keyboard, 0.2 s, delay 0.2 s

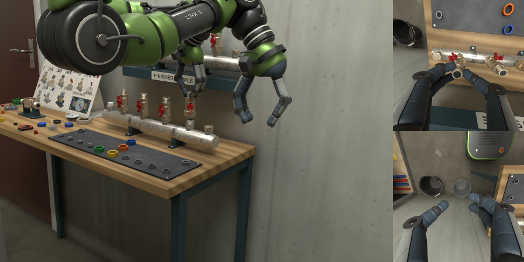R 136 181 752, -1 100 0, -84 0 54, 37, tips 0 -28 146, 12 27 147, -12 27 147. L -13 197 1116, 4 100 -4, -80 5 60, 12, tips 0 15 145, 12 -14 147, -12 -14 147. Base. Camera 375, 1 28 96, 100 -3 0

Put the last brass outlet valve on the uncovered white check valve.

L> x12
